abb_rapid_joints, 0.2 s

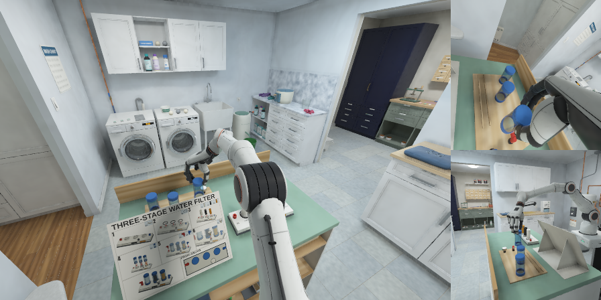R joints -1 39 66 19 67 -91, 779 134 1060, 1 1 -100, 55 84 1, 49, tips 21 30 177, 34 101 178, 9 100 178, -14 59 80, -31 59 73. Torso joints 550. Base. Camera 32 138 1644, 86 -18 -48, -20 -98 0
MoveAbsJ [-0.6,39.0,66.4,18.8,67.2,-90.6], vmax, fine, tool0;
g_MoveTo 48.9;
Set_thumb [20.7,30.3,176.6];
Set_index [34.1,100.9,178.0];
Set_middle [8.7,100.1,177.7];
Set_ring [-14.1,59.4,79.9];
Set_little [-31.0,59.1,72.6];
Set_torso [550.2];
Set_base [0.0,0.0,0.0];

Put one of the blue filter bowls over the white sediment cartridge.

MoveAbsJ [3.0,34.7,68.9,17.1,73.2,-95.6], vmax, fine, tool0;
g_MoveTo 33.9;
Set_thumb [22.1,48.5,173.0];
Set_index [32.7,91.8,176.4];
Set_middle [8.6,91.4,175.0];
Set_ring [-14.2,60.3,79.1];
Set_little [-30.6,59.4,72.4];
Set_base [0.0,0.1,0.0];
